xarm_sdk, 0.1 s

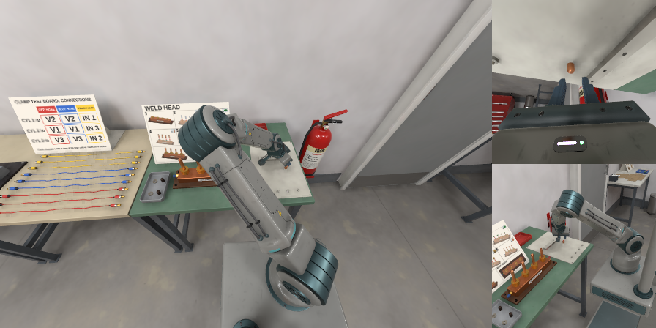R 541 -80 52, 26 -49 -83, 88 47 -1, 30. Base. Head -2 50. Camera 1 147 678, 65 -3 -76, -4 -100 0
arm.set_servo_cartesian([540.5, -79.8, 51.8, -179.6, 33.6, 118.2])
arm.set_gripper_position(232)
base.move(0.0, 0.0, 0.0)
head.move(-2.4, 49.6)

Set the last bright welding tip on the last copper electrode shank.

arm.set_servo_cartesian([541.0, -79.8, 52.2, -179.5, 29.0, 126.6])
base.move(0.0, 0.1, 0.0)
head.move(-2.3, 49.6)
